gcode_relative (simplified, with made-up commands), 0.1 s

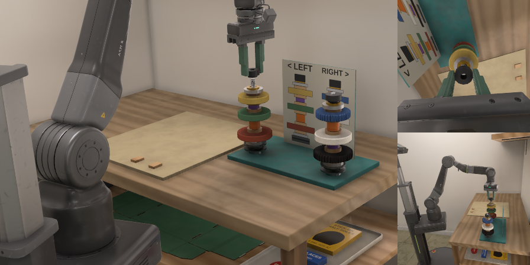R 604 -192 231, 0 0 -100, -82 57 0, 34. Base. Camera -926 -705 617, 87 38 -32, 38 -92 -6

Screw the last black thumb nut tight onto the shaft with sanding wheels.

G91 G1 X0.0 Y-0.1 Z-1.4 A0.0 B0.0 C0.0 S24.2
